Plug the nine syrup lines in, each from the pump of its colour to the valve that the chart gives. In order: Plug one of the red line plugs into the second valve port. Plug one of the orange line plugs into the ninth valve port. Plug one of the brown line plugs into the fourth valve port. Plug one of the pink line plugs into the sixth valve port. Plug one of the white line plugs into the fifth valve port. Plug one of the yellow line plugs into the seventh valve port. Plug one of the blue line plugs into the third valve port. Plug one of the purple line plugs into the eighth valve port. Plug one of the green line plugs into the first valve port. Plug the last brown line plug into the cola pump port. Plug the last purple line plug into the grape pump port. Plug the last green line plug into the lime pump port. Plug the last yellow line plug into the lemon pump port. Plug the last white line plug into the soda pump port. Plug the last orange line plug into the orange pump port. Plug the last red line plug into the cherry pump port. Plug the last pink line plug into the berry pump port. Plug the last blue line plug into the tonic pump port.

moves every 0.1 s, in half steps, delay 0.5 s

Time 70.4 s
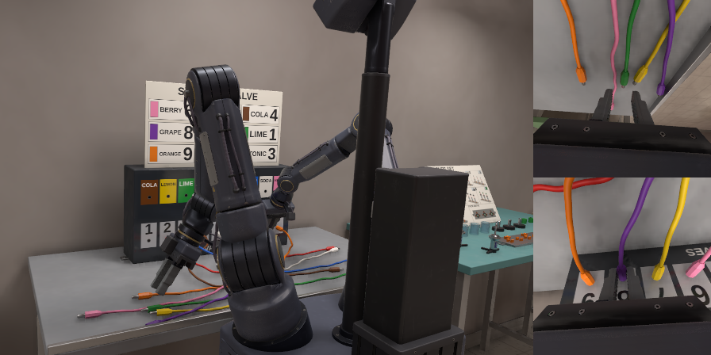C508 R502598631473585546414500449014e572504568 L440604503454585473550500413029e471488480

R502498495 L495510503
L490506507
L490506510
L488506507
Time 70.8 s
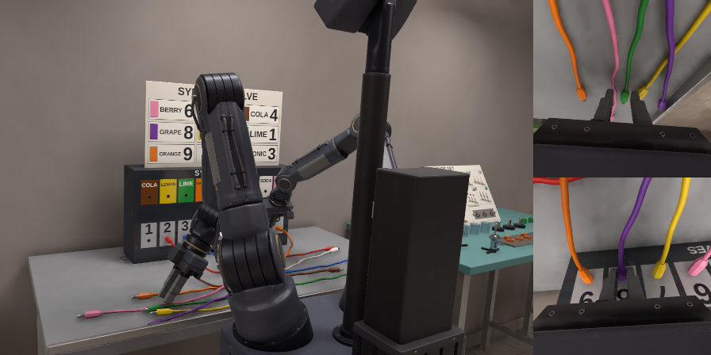C508 R502598632474585545414500449014e572505569 L442612504454585473550500413027e472491490

L485506492
L478506480
L475506475
L478506476
